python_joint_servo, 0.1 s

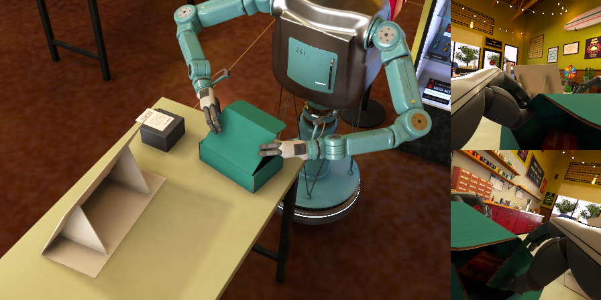R joints 71 54 -73 106 61 -16 38, 577 -104 121, 19 62 -76, 81 34 48, 63, tips 16 7 124, 21 85 126, 4 86 125. L joints 51 43 -52 96 119 -11 -16, 597 79 134, 17 -88 -44, -85 10 -51, 1, tips 12 -41 122, 22 -54 123, 4 -61 125. Torso joints 232. Base. Camera 1690 704 1385, -58 -41 -71, -57 82 -1
right.servo_j([1.241, 0.937, -1.282, 1.855, 1.071, -0.282, 0.657])
right.gripper.move(0.063)
right.move_thumb(0.016, 0.007, 0.124)
right.move_index(0.021, 0.085, 0.126)
right.move_middle(0.004, 0.086, 0.125)
left.servo_j([0.888, 0.745, -0.902, 1.668, 2.078, -0.192, -0.280])
left.gripper.move(0.001)
left.move_thumb(0.012, -0.041, 0.122)
left.move_index(0.022, -0.054, 0.123)
left.move_middle(0.004, -0.061, 0.125)
torso.move(0.232)
base.move(0.000, 0.000, 0.000)

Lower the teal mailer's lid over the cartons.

right.servo_j([1.244, 0.935, -1.284, 1.851, 1.075, -0.282, 0.655])
right.gripper.move(0.061)
right.move_thumb(0.017, 0.009, 0.124)
right.move_middle(0.004, 0.085, 0.125)
left.servo_j([0.892, 0.746, -0.916, 1.659, 2.078, -0.200, -0.272])
left.gripper.move(0.000)
left.move_thumb(0.020, -0.065, 0.110)
left.move_index(0.020, -0.043, 0.118)
left.move_middle(0.004, -0.047, 0.119)
